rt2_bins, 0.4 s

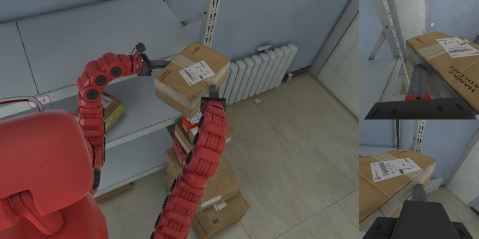R 660 333 1418, 54 78 -32, 84 -54 9, 0. L 577 501 1418, 96 -4 -29, -3 -100 1, 0. Camera 181 -211 2189, 32 49 -81, 89 -46 7

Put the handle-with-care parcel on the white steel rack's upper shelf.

0 101 169 165 127 127 134 254 97 168 164 128 128 133 255
